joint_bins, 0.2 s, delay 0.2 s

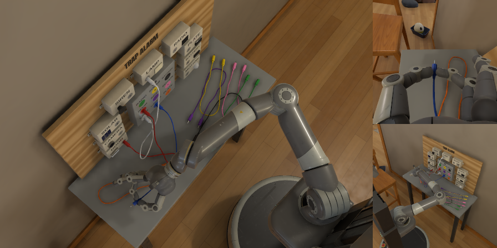R joints 27 79 94 111 106 -39 -82, 535 478 70, 14 82 -56, 99 -8 14, 5, tips 0 -16 159, 30 96 176, 0 12 161, -30 106 171. Torso joints 497. Base. Camera 234 574 1490, 26 -28 -92, -70 -71 3

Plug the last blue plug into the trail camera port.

125 101 129 135 108 115 197 0 128 128 128 128 128 128 128 128 128 128 128 128 128 128 128 128
